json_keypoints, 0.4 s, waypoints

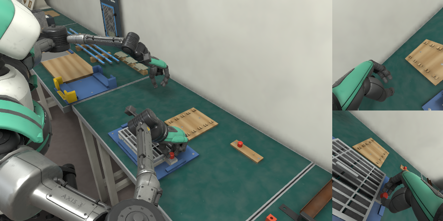R 474 -90 55, 3 1 -100, 97 25 3, 11, tips 15 31 124, 24 57 125, 6 57 125, -10 43 56, -22 42 51. L 568 240 122, 0 -1 -100, -100 -9 0, 18, tips 15 -30 125, 24 -64 125, 6 -63 126, -10 -40 66, -21 -39 59. Base. Camera 215 -658 670, 32 75 -58, 92 -40 -2
{"right": {"points": [469.9, -91.7, 175.1, 458.9, -94.1, 54.6, 488.7, -86.4, 55.7], "thumb": [15.3, 30.8, 124.3], "index": [23.6, 56.5, 125.2], "middle": [6.0, 56.6, 125.3], "ring": [-10.1, 42.7, 56.1], "little": [-21.6, 41.5, 50.9]}, "left": {"points": [567.9, 241.2, 242.5, 548.8, 238.5, 122.5, 586.6, 242.0, 122.4], "thumb": [15.1, -30.2, 125.0], "index": [24.3, -63.5, 125.5], "middle": [6.4, -62.8, 125.7], "ring": [-9.7, -40.0, 65.6], "little": [-20.9, -38.7, 59.2]}, "base": [0.0, 0.0, 0.000]}

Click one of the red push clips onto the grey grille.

{"right": {"points": [470.1, -91.7, 169.8, 464.3, -92.7, 49.6, 483.7, -87.7, 50.3], "thumb": [15.4, 39.0, 122.2], "index": [22.8, 53.1, 124.0], "middle": [6.3, 51.1, 122.9], "ring": [-10.2, 42.8, 55.1], "little": [-20.8, 40.7, 51.4]}, "left": {"points": [567.9, 241.3, 242.4, 548.8, 238.6, 122.4, 586.7, 242.0, 122.4], "thumb": [15.2, -30.7, 125.1], "index": [24.3, -63.6, 125.5], "middle": [6.3, -62.1, 125.8], "ring": [-9.9, -39.9, 64.9], "little": [-20.5, -38.6, 59.2]}}
